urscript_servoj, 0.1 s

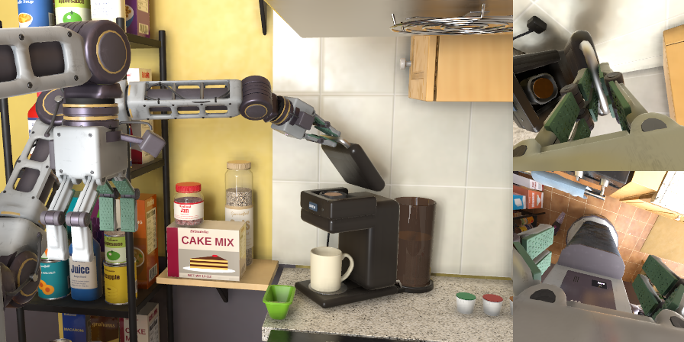R joints 151 19 -101 93 -32 98 -107, 352 34 340, 0 0 -100, 0 -100 0, 112. L joints 2 143 -11 83 95 -40 -39, 602 728 412, 65 64 -41, 34 23 91, 14. Torso joints 230. Camera 654 -543 532, -17 97 -16, 98 17 0
servoj([2.6353, 0.3230, -1.7663, 1.6249, -0.5652, 1.7032, -1.8736]) # right
rq_move(0) # right
servoj([0.0396, 2.4990, -0.1840, 1.4503, 1.6502, -0.6993, -0.6744]) # left
rq_move(223) # left
set_torso([0.230])

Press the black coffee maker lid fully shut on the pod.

servoj([2.6366, 0.3226, -1.7655, 1.6248, -0.5645, 1.7037, -1.8727]) # right
servoj([0.1526, 2.4478, -0.2116, 1.6046, 1.4653, -0.7304, -0.5379]) # left
rq_move(255) # left
